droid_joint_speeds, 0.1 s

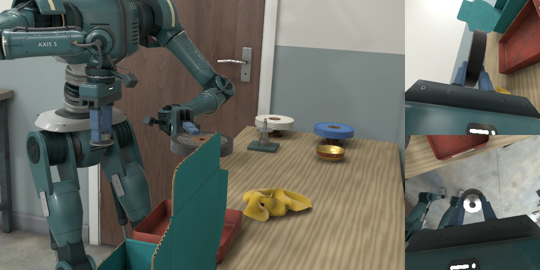R joints 77 62 -76 109 85 -94 -157, 433 -293 223, 1 0 -100, 39 -92 0, 36. L joints 43 20 -85 99 -49 -52 6, 513 -69 190, 89 -45 1, 1 0 -100, 25. Torso joints 447. Base. Camera 1415 -1046 559, -64 72 -26, 74 68 4

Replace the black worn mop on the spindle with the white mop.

[0.00, 0.00, 0.00, 0.01, 0.00, 0.00, 0.00, 1.00, 0.00, 0.00, 0.00, 0.01, 0.00, 0.00, 0.00, 1.00, 0.000, 0.026, -0.074, -0.18]
